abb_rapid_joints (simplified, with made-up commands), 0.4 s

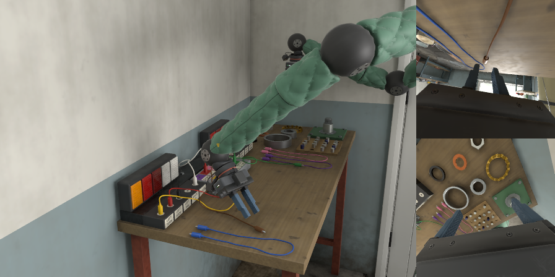R joints 50 6 -36 79 34 -116 39, 887 5 256, 0 0 -100, 0 -100 0, 110. L joints 60 79 -100 76 91 -95 -4, 433 840 51, -71 1 -71, -1 -100 0, 28. Torso joints 899. Camera -274 1626 604, 71 -64 -30, -67 -74 -3
T_ROB_R: MoveAbsJ [50.2,5.5,-36.3,78.9,34.2,-116.2,38.6], v10, fine, tool0;
T_ROB_R: g_MoveTo 110.0;
T_ROB_L: MoveAbsJ [60.3,79.0,-100.3,75.8,91.0,-94.8,-3.6], v10, fine, tool0;
T_ROB_L: g_MoveTo 28.3;
Set_torso [898.7];

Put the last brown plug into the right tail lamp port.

T_ROB_L: MoveAbsJ [59.5,79.1,-100.5,75.8,91.1,-93.8,-3.7], v30, fine, tool0;
